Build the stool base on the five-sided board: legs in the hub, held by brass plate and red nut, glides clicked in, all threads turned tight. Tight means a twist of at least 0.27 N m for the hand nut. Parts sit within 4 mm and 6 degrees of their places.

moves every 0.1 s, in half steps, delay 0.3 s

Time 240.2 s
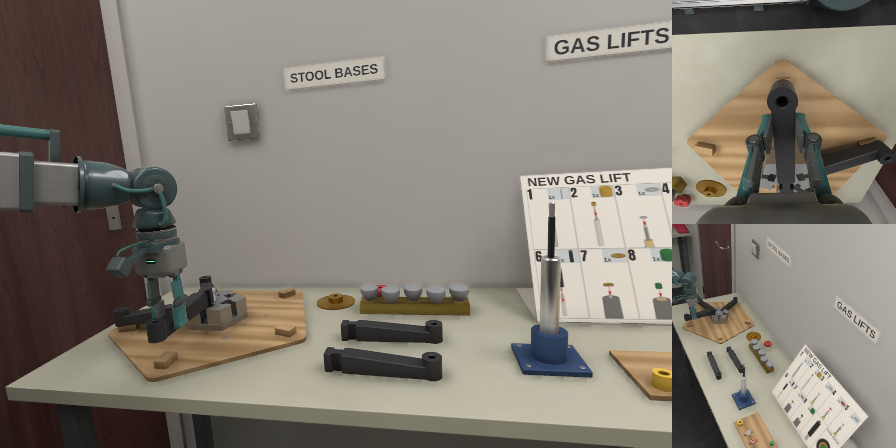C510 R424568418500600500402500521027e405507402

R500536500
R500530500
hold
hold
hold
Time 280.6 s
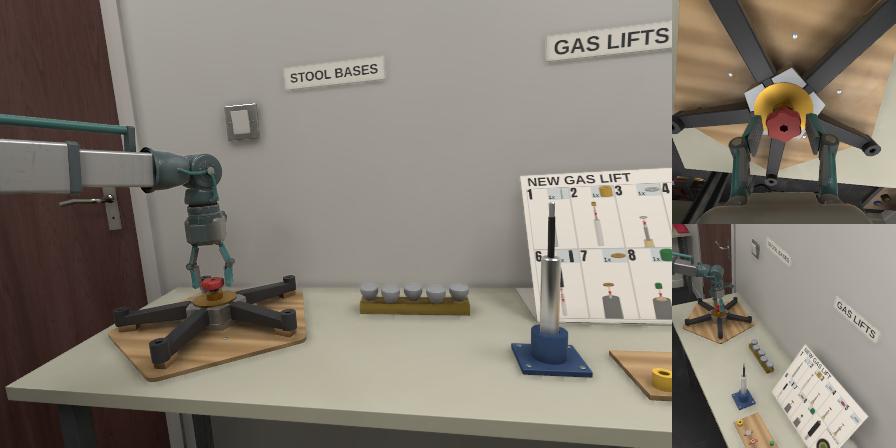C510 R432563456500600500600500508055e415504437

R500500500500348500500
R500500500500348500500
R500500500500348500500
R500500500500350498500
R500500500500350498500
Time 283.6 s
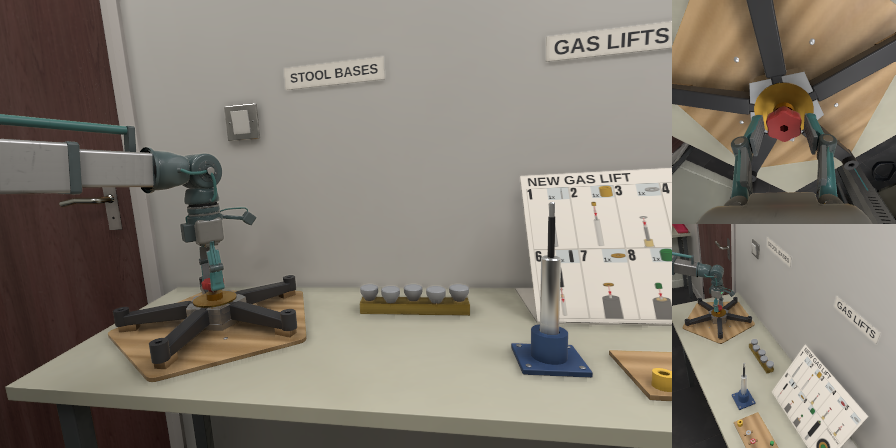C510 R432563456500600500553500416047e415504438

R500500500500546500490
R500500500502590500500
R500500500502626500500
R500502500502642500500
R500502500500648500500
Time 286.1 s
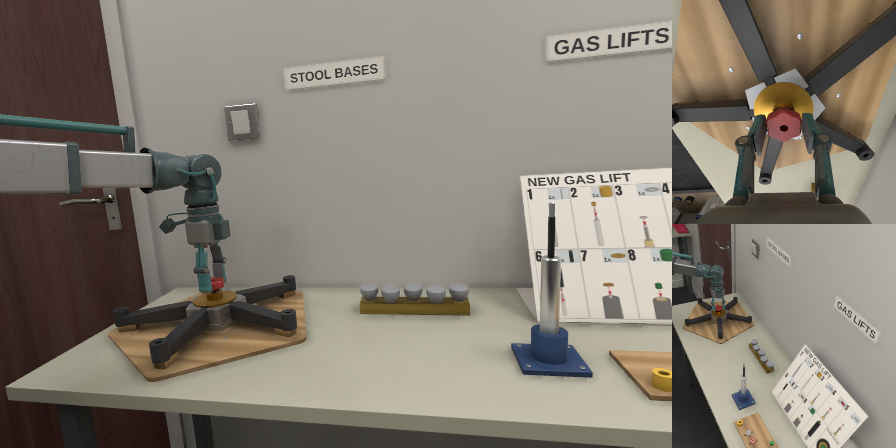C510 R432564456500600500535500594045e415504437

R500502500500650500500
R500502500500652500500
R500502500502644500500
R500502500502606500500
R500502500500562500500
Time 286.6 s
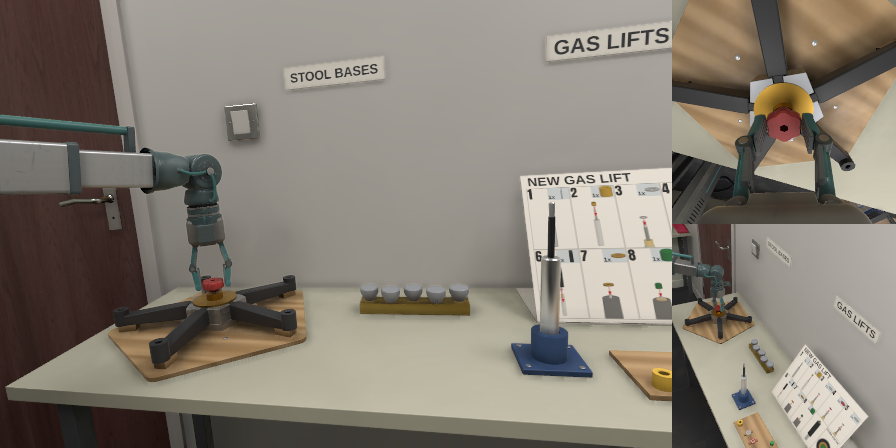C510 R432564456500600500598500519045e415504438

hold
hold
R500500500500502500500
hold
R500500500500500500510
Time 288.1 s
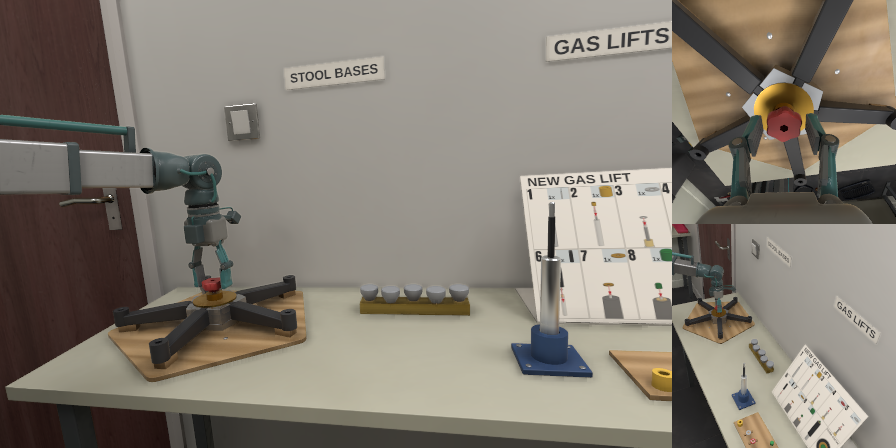C510 R432564456500600500595500470055e415504437

R500500500498348500500
R500500500498348500500
R500500500498348500500
R500500500500350500500
R500500500500350500500
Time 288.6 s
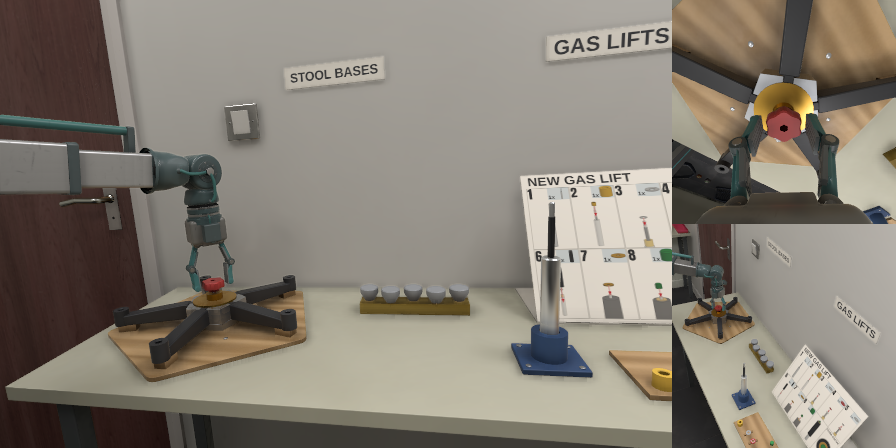C510 R432564456500600500577500563055e415504437

R500500500500350500500
R500500500500348500500
R500500500500348500500
R500500500498348500500
R500500500498350500500
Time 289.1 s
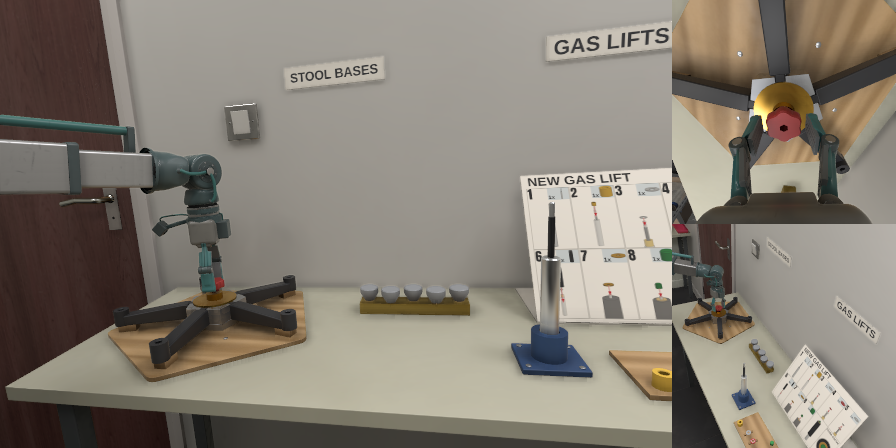C510 R432564456501600500486500599055e415504437

R500502500498350500500
R500500500500350500500
R500500500500348500500
R500500500500348500500
R500500500500348500500
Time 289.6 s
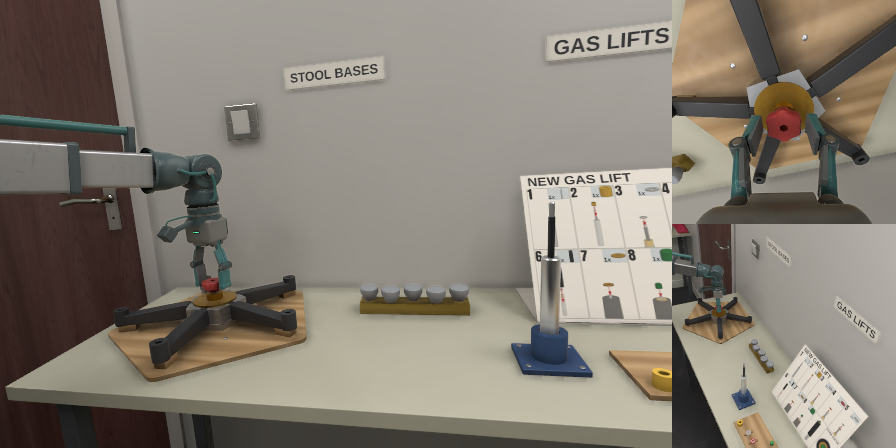C510 R432564456500600500408500539055e415504438

R500500500500348500500
R500500500500350500500
R500500500500350500500
R500500500500350500500
R500500500498348500500
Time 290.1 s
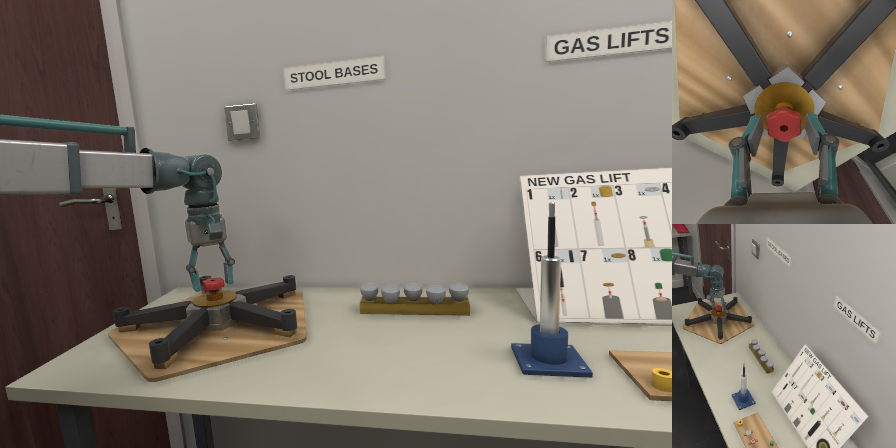C510 R432564456500600500419500441055e415504437

R500500500498348500500
R500500500500356500500
R500500500500394500500
hold
hold
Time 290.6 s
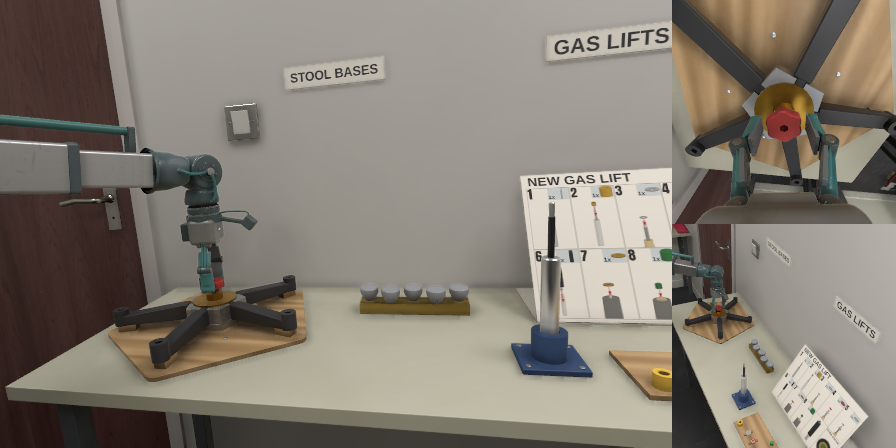C510 R432564456500600500509500400055e415504438

R500500500500492500460
R500500500500498500460
R500500500500500500460
R500500500500500500460
R500500500500500500460
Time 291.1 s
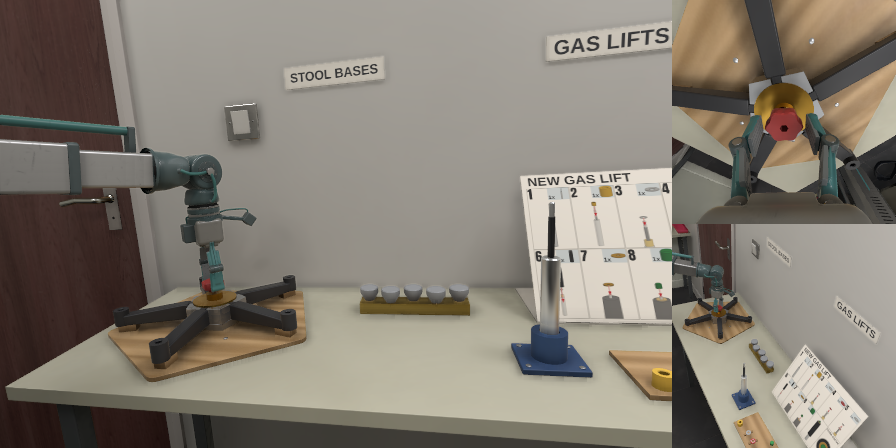C510 R432564456500600500553500415055e415504438

R500500500500500500490
R500500500500508500490
R500500500500546500490
R500500500500590500500
R500500500500626500500
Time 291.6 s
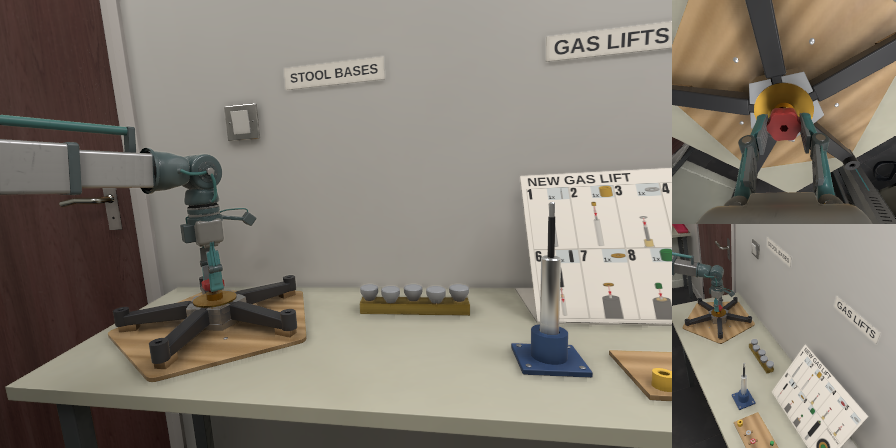C510 R432564456500600500553500415039e415504438

R500500500500642500500
R500500500500648500500
R500500500500650500500
R500500500500650500500
R500500500500650498500
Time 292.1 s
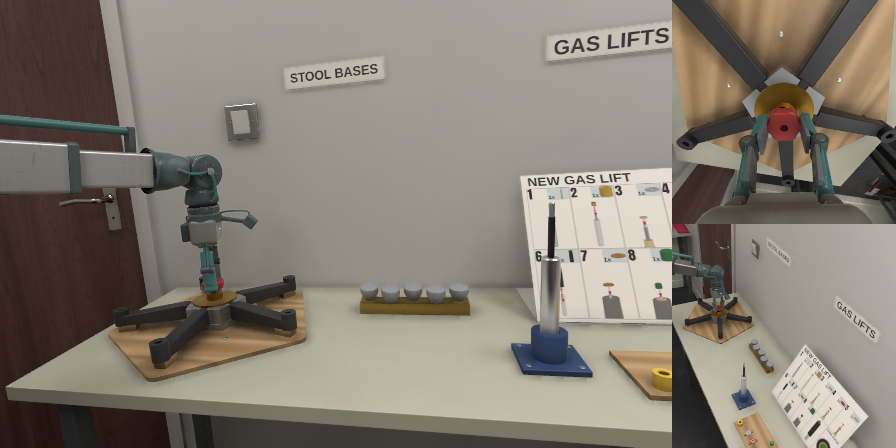C510 R432564456500600500499500400039e415504438

R500500500500652498500
R500500500500652498500
R500500500500652498500
R500500500500650498500
R500500500500650498500
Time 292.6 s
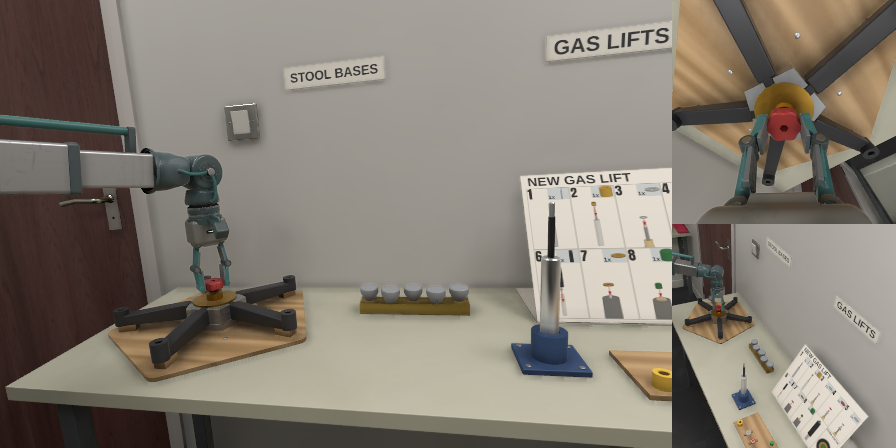C510 R432564456500600500414500448039e415504438

R500500500500650498500
R500500500500652498500
R500500500500652498500
R500500500500652498500
R500500500500650498500
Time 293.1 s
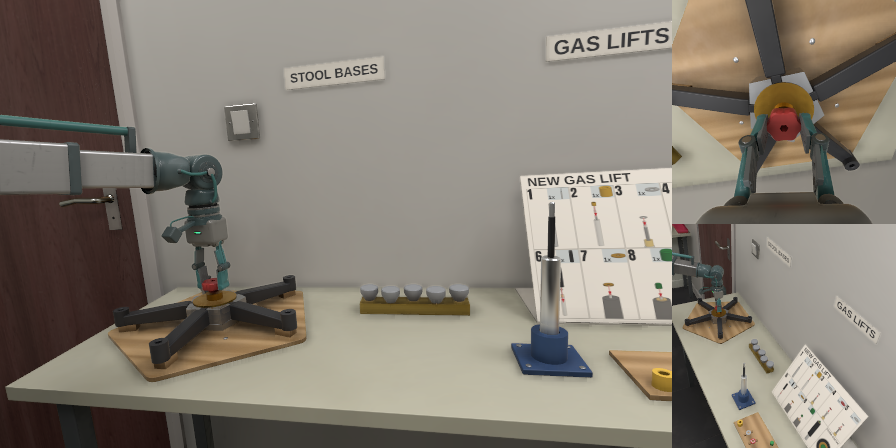C510 R432564456500600500412500547039e415504437

R500500500500650498500
R500500500500650498500
R500500500500652500500
R500500500500652500500
R500502500500652500500
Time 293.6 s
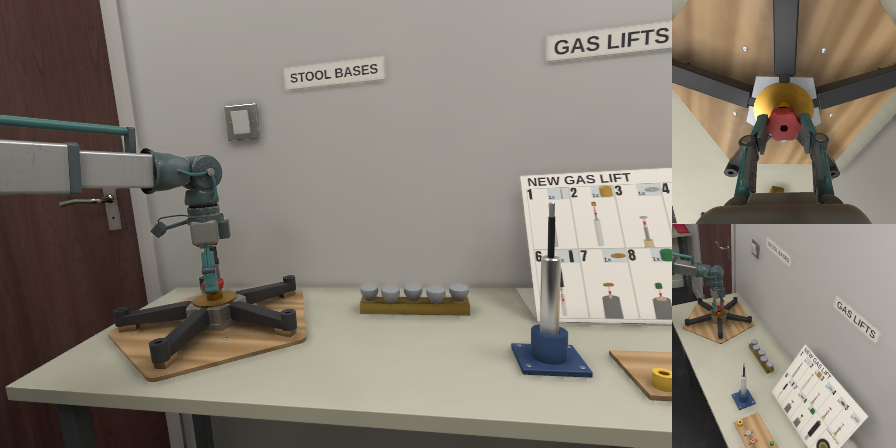C510 R432564456500600500494500600039e415504437

R500502500500652500500
R500502500500650500500
R500502500500650500500
R500502500500650500500
R500502500500644500500
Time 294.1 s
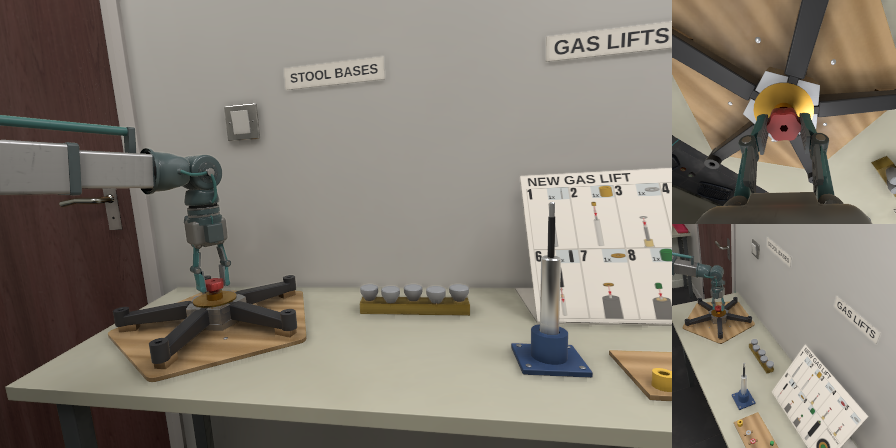C510 R432564456500600500583500556039e415504437

R500500500500606500500
R500500500500562500500
hold
hold
hold
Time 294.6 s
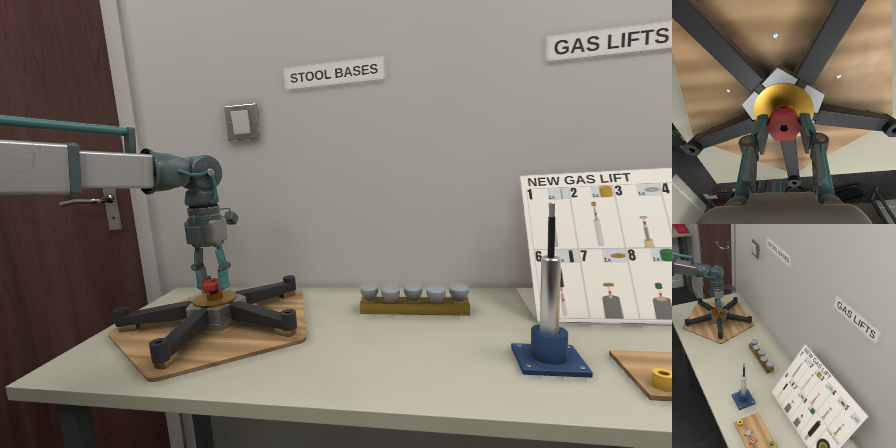C510 R432564456500600500593500464039e415504437

hold
R500500500500500500516
hold
hold
hold
hold
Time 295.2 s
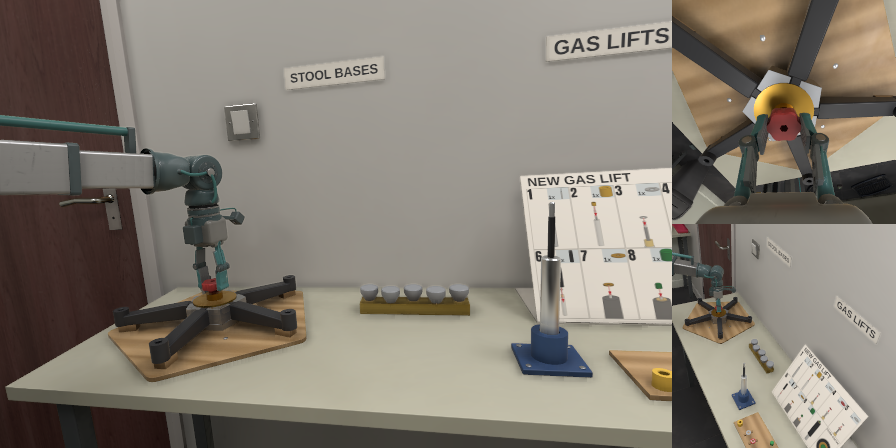C510 R432564456500600500589500454039e415504437

hold
R500500500500492500500
R500500500500454500500
R500500500500410500500
R500500500500374500500
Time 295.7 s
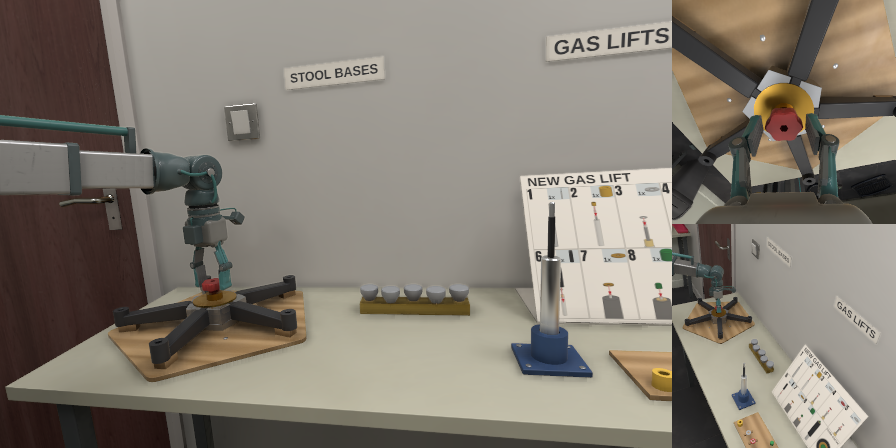C510 R432564456500600500589500454055e415504437

R500500500500358500500
R500500500500352500500
R500500500500350500500
R500500500500350500500
R500500500500350500500
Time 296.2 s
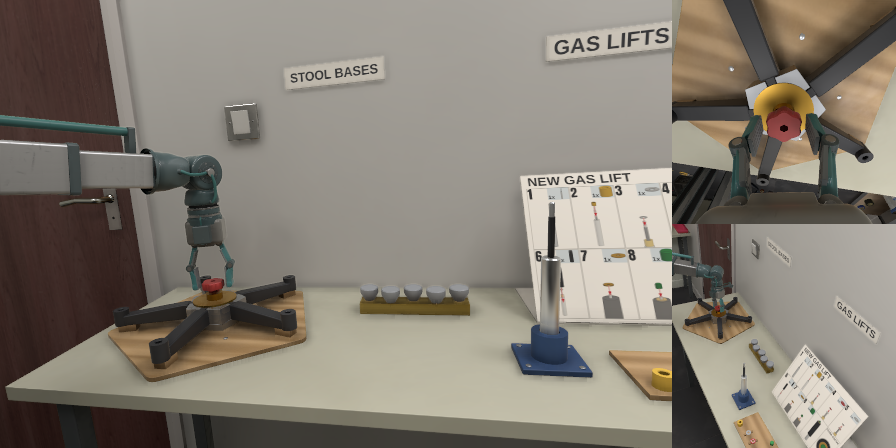C510 R432564456500600500598500518055e415504437

R500500500500350500500
R500500500500348500500
R500500500500348500500
R500500500500348500500
R500500500500350498500
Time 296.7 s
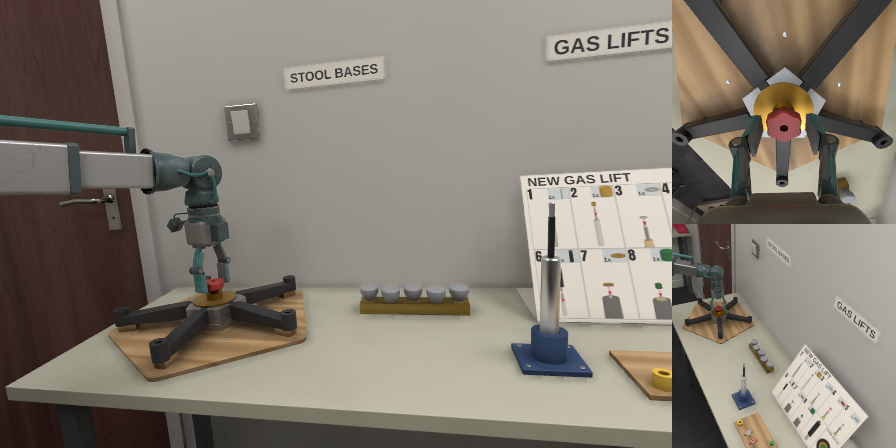C510 R432564456500600500536500593055e415504437

R500500500500350498500
R500500500498350498500
R500500500498348500500
R500500500498348500500
R500500500500348500500
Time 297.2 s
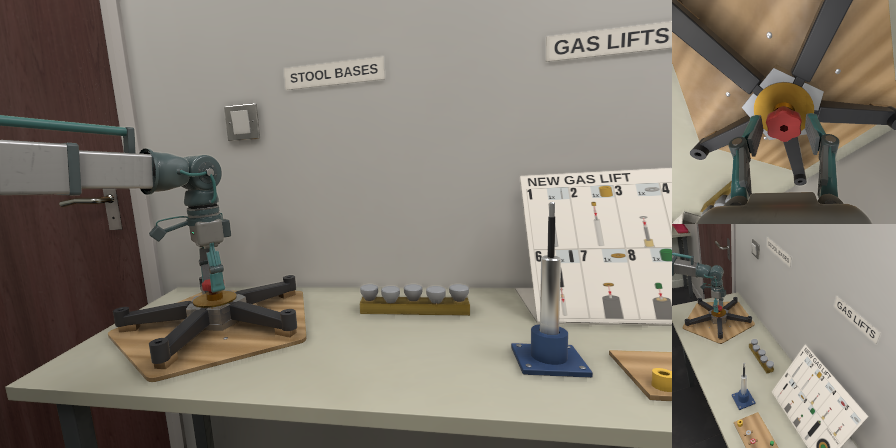C510 R432564456501600500438500579055e415504437

R500500500500350500500
R500500500500350500500
R500500500498350500500
R500500500498348500500
R500500500500348500500
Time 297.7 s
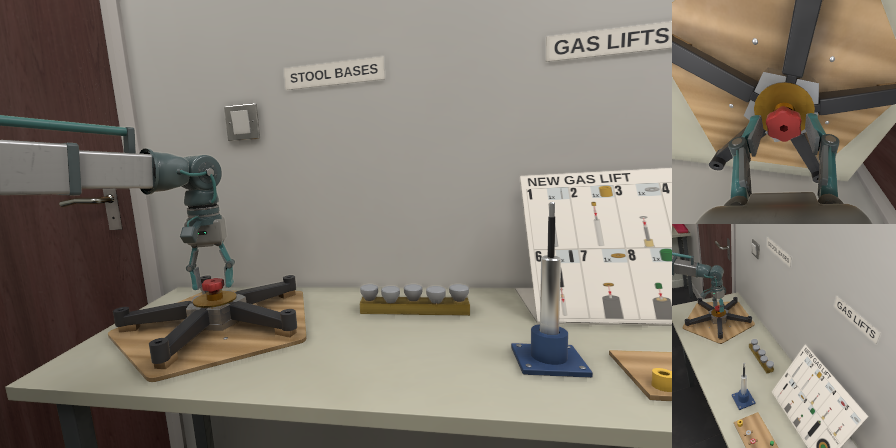C510 R432564456501600500401501488055e415504437

R500500500500348500500
R500500500500350500500
R500500500500350500500
R500500500500350500500
R500500500500356500500
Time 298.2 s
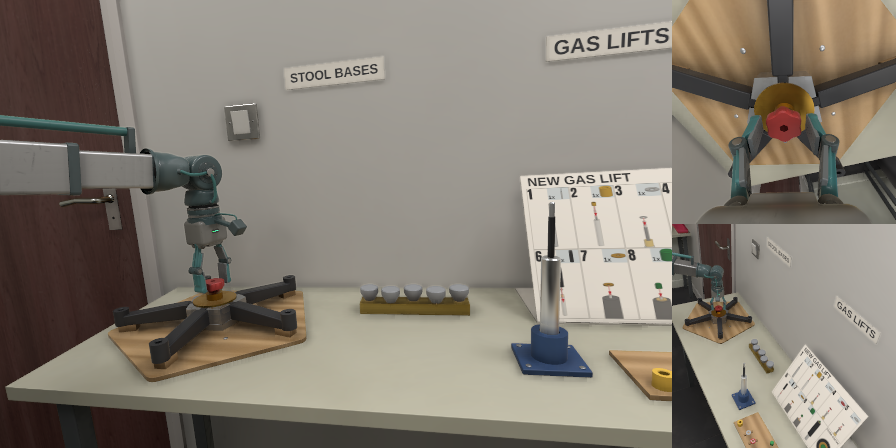C510 R432564456500600500460500409055e415504437

R500500500500394500500
R500500500500438500500
hold
R500500500500492500460
R500500500500498500460
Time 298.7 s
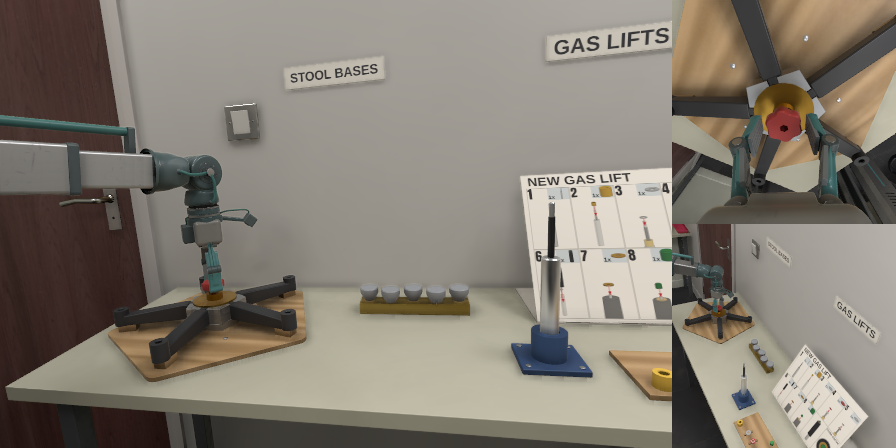C510 R432564456500600500548500412055e415504437

R500500500500500500460
R500500500500500500460
R500500500500500500490
R500500500500500500490
R500500500500508500490
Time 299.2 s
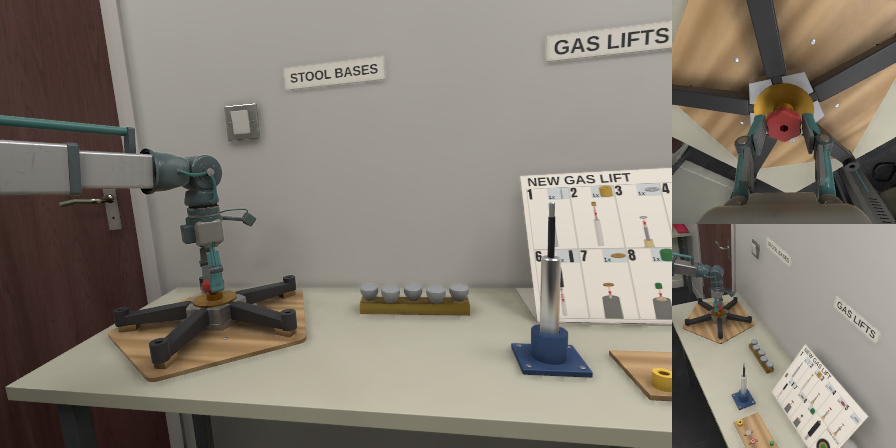C510 R432564456500600500554500416046e415504437

R500500500500546500500
R500502500500590500500
R500502500500626500500
R500502500500642500500
R500502500500648500500
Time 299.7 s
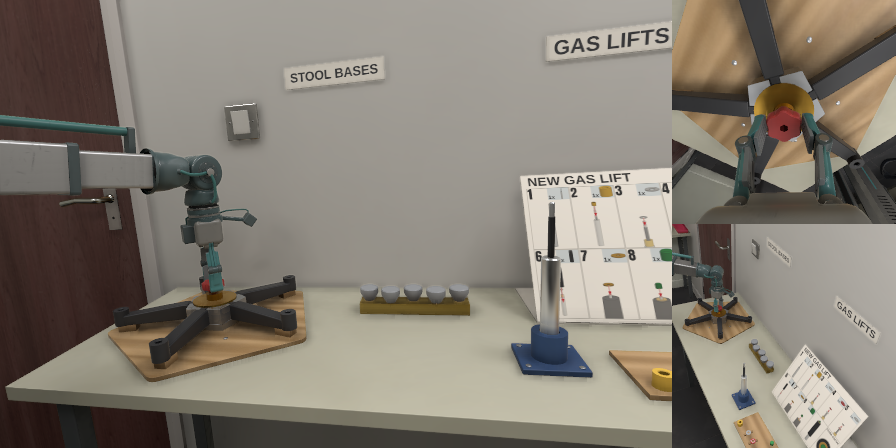C510 R432564456500600500544500410045e415504437

R500502500500650500500
R500502500500652500500
R500502500500652500500
R500502500500652500500
R500502500500652500500
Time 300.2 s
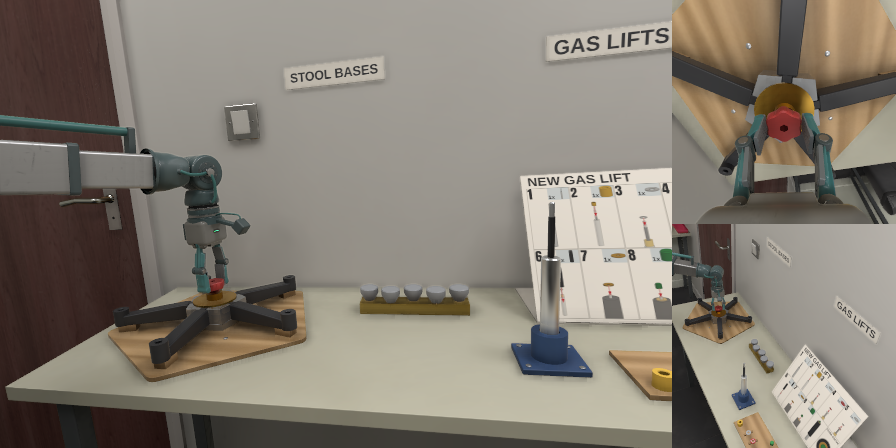C510 R432564456500600500451500413045e415504437

R500502500500652500500
R500502500500652500500
R500502500500650500500
R500502500500650500500
R500502500500652498500
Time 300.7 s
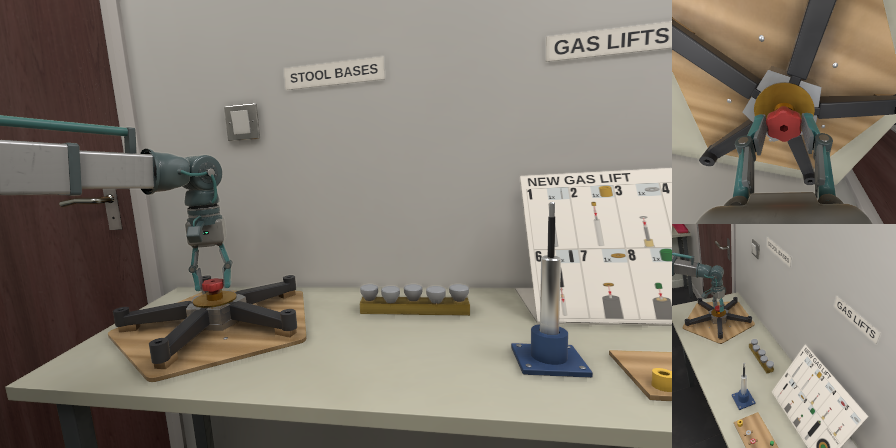C510 R432564456500600500400500497045e415505438

R500502500500652498500
R500502500500652498500
R500502500500652498500
R500502500500652498500
R500502500500650500500
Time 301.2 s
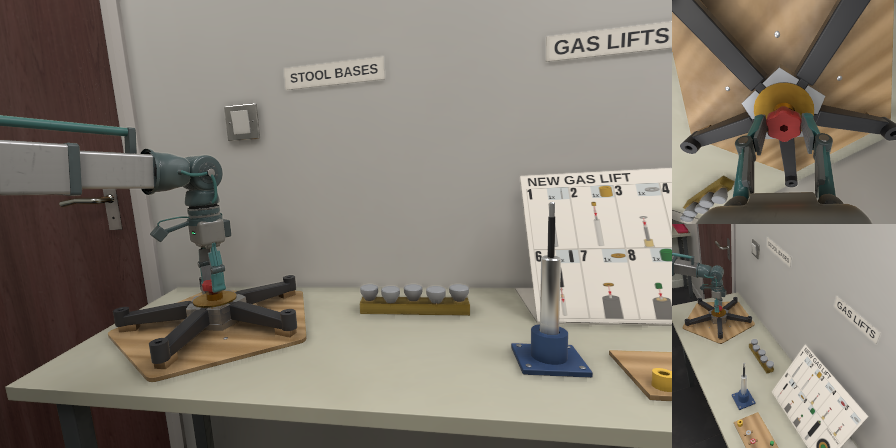C510 R432564456500600500446500584045e415505438

R500502500500650500500
R500502500500650500500
R500502500500652500500
R500502500500652500500
R500502500500652500500
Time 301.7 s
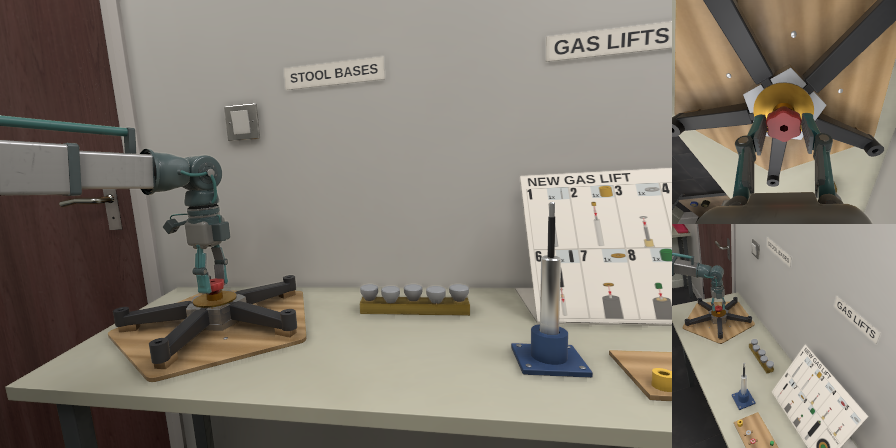C510 R432564456500600500544500590045e415505438

R500502500500652500500
R500502500500652500500
R500502500500644498500
R500502500500606498500
hold
